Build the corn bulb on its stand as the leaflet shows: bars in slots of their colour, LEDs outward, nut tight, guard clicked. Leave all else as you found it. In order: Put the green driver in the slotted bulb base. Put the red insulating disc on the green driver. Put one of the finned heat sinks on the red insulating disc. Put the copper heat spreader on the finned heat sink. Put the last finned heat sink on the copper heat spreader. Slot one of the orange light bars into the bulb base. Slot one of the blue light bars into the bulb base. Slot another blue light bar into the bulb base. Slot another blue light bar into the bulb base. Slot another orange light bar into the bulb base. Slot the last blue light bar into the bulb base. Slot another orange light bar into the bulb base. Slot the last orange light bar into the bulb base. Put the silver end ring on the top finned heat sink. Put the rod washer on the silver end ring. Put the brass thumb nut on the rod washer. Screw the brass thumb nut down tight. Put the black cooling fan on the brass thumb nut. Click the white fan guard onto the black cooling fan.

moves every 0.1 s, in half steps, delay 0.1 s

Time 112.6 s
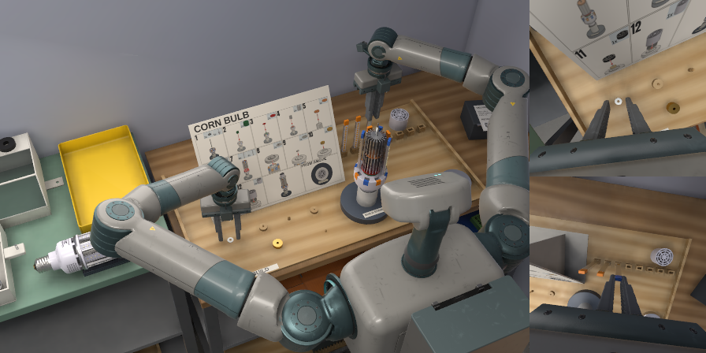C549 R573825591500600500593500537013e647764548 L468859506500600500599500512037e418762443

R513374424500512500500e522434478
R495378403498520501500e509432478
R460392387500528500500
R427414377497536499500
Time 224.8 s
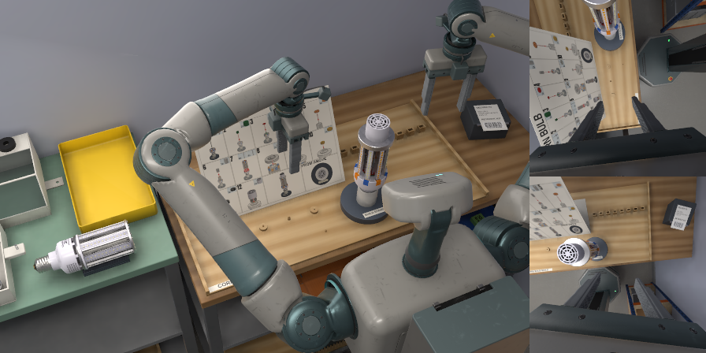C549 R603765533500600500599500512079e681728518 L509788514500600500537500407066e445723457

hold
hold
hold
hold
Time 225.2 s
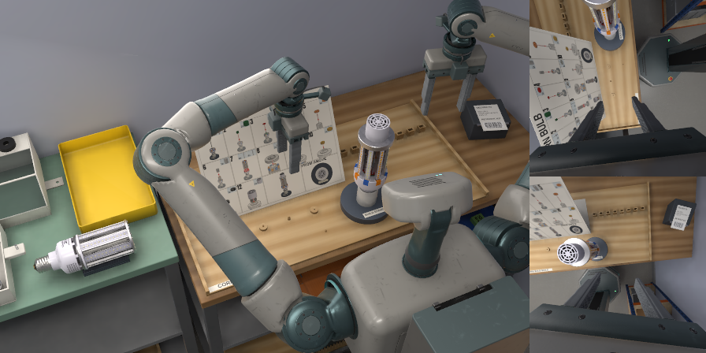C549 R603765533500600500599500512079e681728518 L509788514500600500537500407066e445723457

done
